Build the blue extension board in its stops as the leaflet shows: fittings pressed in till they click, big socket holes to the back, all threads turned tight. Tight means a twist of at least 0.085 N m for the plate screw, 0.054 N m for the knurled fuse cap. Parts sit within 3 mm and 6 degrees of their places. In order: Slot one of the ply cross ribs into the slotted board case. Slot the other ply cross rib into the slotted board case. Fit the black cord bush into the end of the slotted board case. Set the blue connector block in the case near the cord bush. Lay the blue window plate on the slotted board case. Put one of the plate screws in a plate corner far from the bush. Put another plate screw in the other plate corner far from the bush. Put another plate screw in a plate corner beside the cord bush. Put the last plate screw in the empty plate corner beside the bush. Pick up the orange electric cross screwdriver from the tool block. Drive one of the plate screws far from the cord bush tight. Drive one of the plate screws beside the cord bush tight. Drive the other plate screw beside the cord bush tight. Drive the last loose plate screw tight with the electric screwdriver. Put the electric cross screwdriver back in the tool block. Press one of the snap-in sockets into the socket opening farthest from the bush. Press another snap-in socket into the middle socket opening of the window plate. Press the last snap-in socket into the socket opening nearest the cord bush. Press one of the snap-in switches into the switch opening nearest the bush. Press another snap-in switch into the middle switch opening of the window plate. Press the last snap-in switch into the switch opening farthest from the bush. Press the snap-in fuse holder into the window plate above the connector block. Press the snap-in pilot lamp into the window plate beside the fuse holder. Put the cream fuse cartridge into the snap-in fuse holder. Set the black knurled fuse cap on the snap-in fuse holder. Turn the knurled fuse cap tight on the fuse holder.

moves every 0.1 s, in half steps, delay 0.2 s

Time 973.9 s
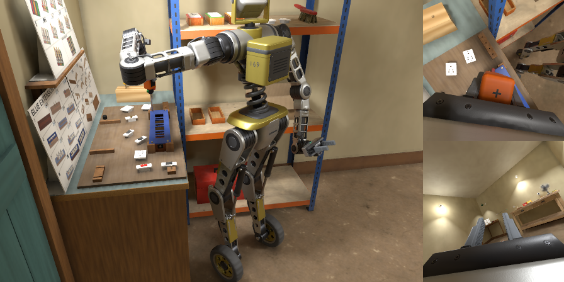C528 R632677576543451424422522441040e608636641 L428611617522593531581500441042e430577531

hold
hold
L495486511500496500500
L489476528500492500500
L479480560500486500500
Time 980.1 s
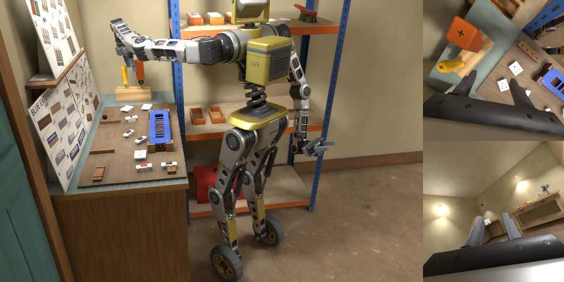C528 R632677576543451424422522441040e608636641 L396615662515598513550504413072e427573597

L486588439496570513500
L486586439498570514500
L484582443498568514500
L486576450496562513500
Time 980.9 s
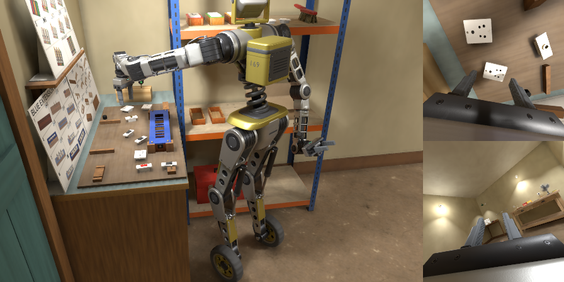C528 R632677576543451424422522441040e608636641 L390649639500600500463500407072e424588576

hold
hold
L500514500
L500528500
L500530500
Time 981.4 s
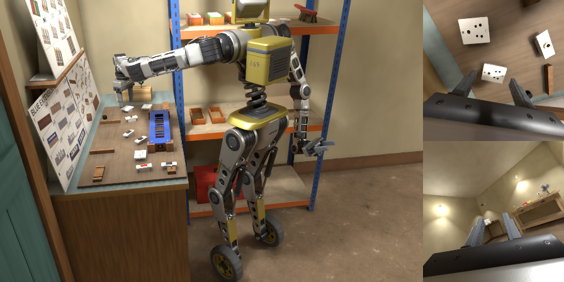C528 R632677576543451424422522441040e608636641 L390650639500600500462500408072e424589576

L498522499501500503500
L500512500
L500506500500500500500
L500502500
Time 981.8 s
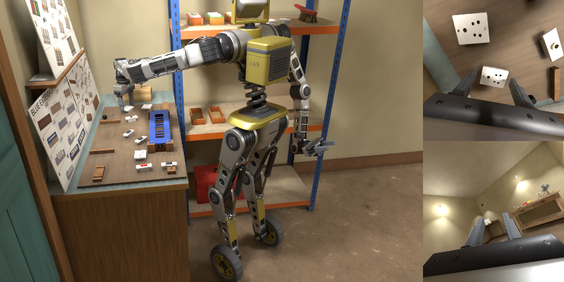C528 R632677576543451424422522441040e608636641 L390656639500600500462500408072e425591576

hold
L500500500500500500460
L500500500500500500460
L500500500500500500460
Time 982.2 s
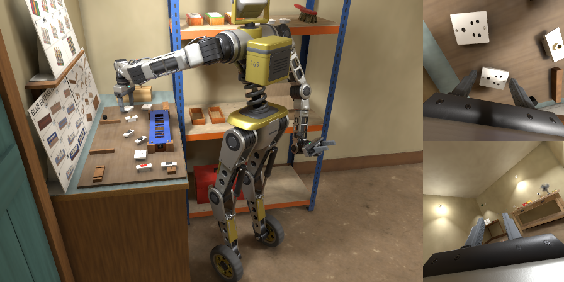C528 R632677576543451424422522441040e608636641 L390657639500600500462500408072e425591576

L500500500500500500490
L500500500500500500490
L500500500500500500490
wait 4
L500498500
L501494498500502500500
L509476492500508500500
L517464486500520500500
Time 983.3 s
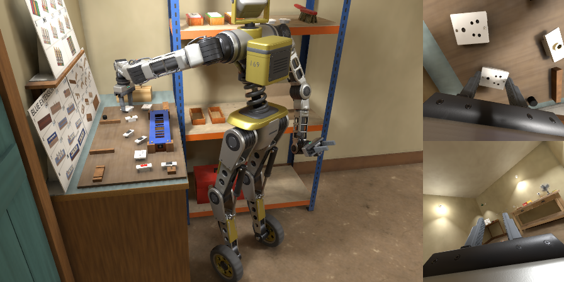C528 R632677576543451424422522441040e608636641 L390657639500600500462500408054e425591576

L519470485500544500500
L519484485500564500500
L522490484500574500500
L526488479500578500500
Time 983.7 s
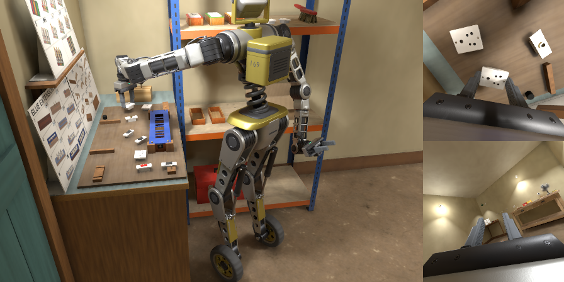C528 R632677576543451424422522441040e608636641 L393651636500600500446500416054e424589571

L531488476500580500500
L531488476501578498500
L530488478499578497500
L531488476498578499500
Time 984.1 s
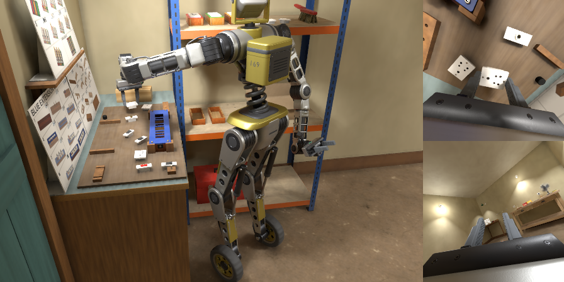C528 R632677576543451424422522441040e608636641 L398648632499600500409499459054e423587564

L531486476500578500500
L529486475500578500500
L530486478500578500500
L530486478500578500500
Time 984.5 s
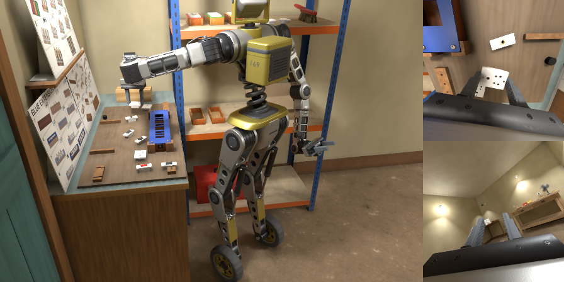C528 R632677576543451424422522441040e608636641 L405646627500600500401500516054e423585557

L531486476498578499500
L529488475498578499500
L531492476500580500500
L531496476501580498500
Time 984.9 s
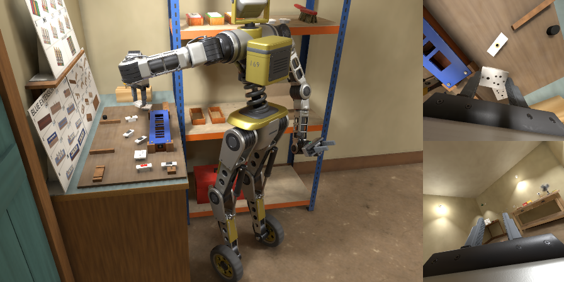C528 R632677576543451424422522441040e608636641 L412643622500600500427500568054e424583551

L531500476498578499500
L531500476500578500500
L529500475500578500500
L529500475500578500500
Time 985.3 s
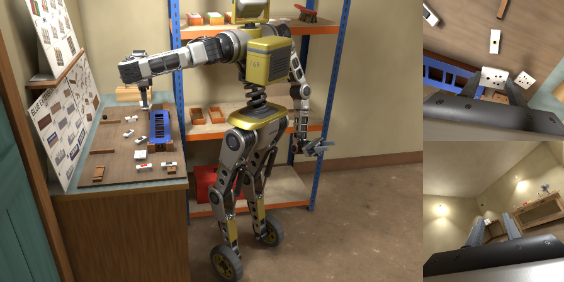C528 R632677576543451424422522441040e608636641 L418641617500600500478500597054e425581545

L530502478498578499500
L530500478498578499500
L531500476500578500500
L531500476500578500500
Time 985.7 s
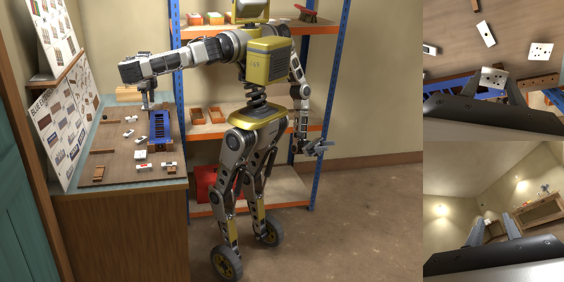C528 R632677576543451424422522441040e608636641 L425642612500600500535500594054e426580540

L530500478500578500500
L527500479499578497500
L520500483498574499500e504490487
L512504489500566500500e502490492
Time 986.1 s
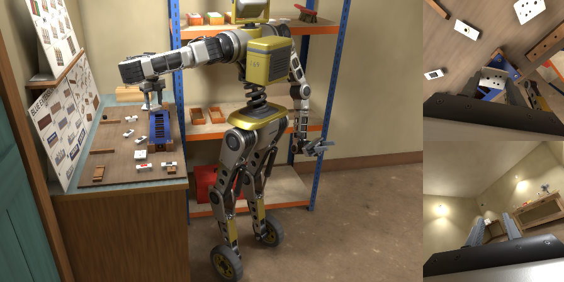C528 R632677576543451424422522441040e608636641 L431642607499600500581500558054e428579535

L511514491500540500500
L516524488
L511518491500502500500
L506508495
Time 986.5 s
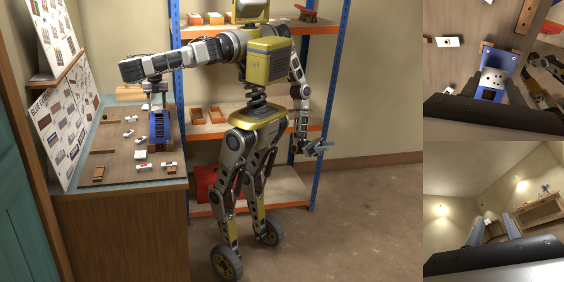C528 R632677576543451424422522441040e608636641 L435643604500600500599500517054e429577533

hold
hold
hold
L497502501
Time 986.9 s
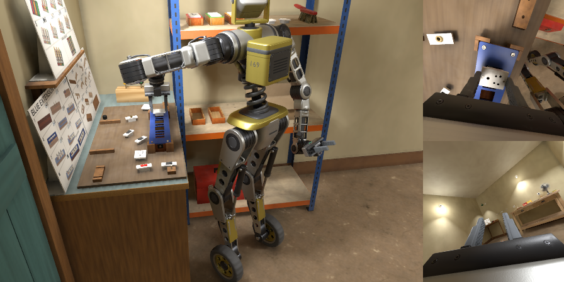C528 R632677576543451424422522441040e608636641 L437645603500600500599500516054e429578532

L496506501
L498510499
L500512500
L500512500
L500508500
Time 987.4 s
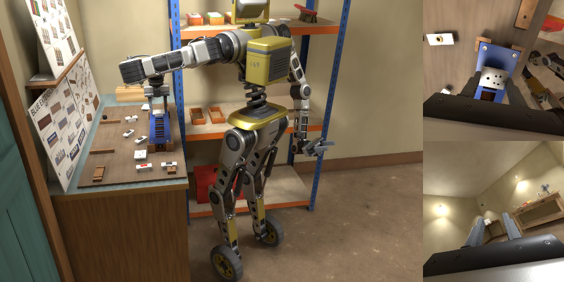C528 R632677576543451424422522441040e608636641 L436647603500600500599500516054e429578532

L500504500
hold
hold
L500506500
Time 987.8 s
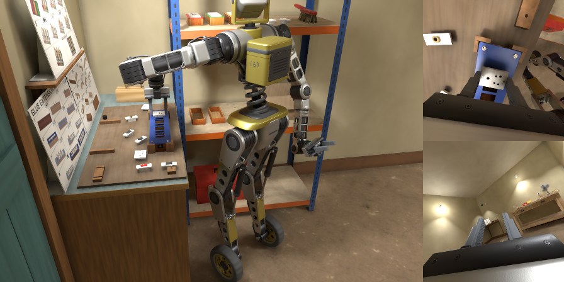C528 R632677576543451424422522441040e608636641 L436648603500600500599500516054e429579532

L500514500
L500518500
L500518500
L500526500
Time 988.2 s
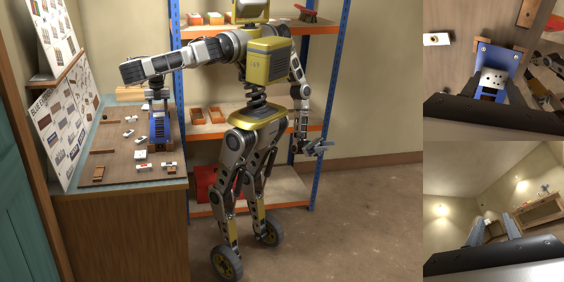C528 R632677576543451424422522441040e608636641 L436650603500600500599500516054e429579533

L500528500
L500530500
L500528500
L500516500
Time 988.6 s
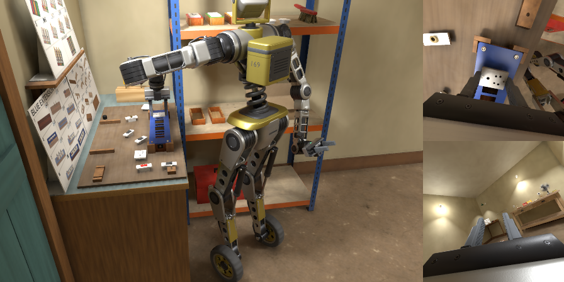C528 R632677576543451424422522441040e608636641 L436650603499600500599501516054e429579533

L500504500
L500502500
hold
hold
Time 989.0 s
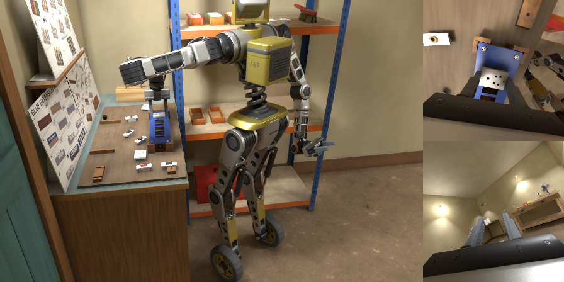C528 R632677576543451424422522441040e608636641 L436650603499600500599501516054e429579533

L500502500499500497511
hold
hold
L500500500500500500500
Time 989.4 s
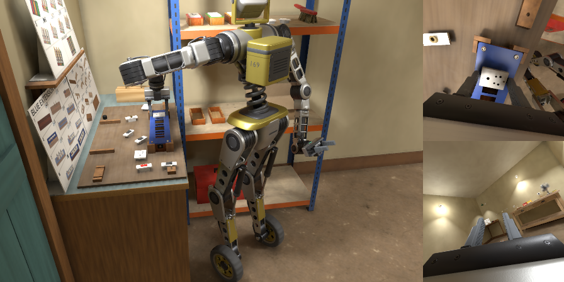C528 R632677576543451424422522441040e608636642 L436650603500600500599500516065e429579533

L500496500
L500490500
L496480507500496500500
L490470520500486500500
L479476540500466500500
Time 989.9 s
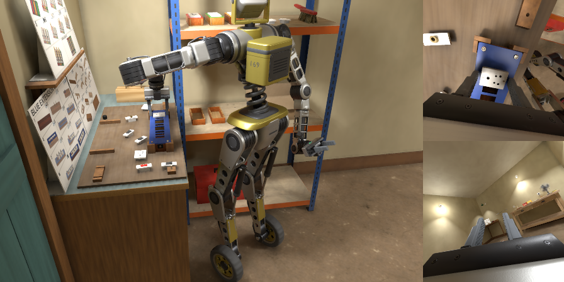C528 R632677576543451424422522441040e608636642 L436649603500600500599500516065e429579533

L468492561500442500500
L459504577500428500507
L457508585500422500500
L456506587500420500500
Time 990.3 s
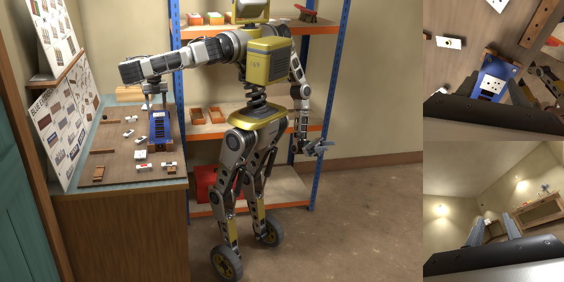C528 R632677576543451424422522441040e608636641 L432645611500600500592500540065e426581540

L454506586502420501500
L455508584501422503500e495512584
L455508582499422502500
L464510568499436502500
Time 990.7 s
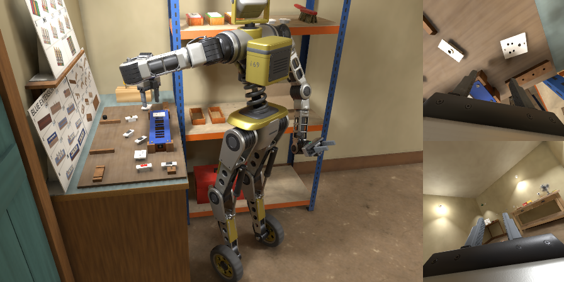C528 R632677576543451424422522441040e608636641 L422647629501600500554500584072e423586557

L478516543502462501500
L490516520502484501500
L496510505502494501500
hold
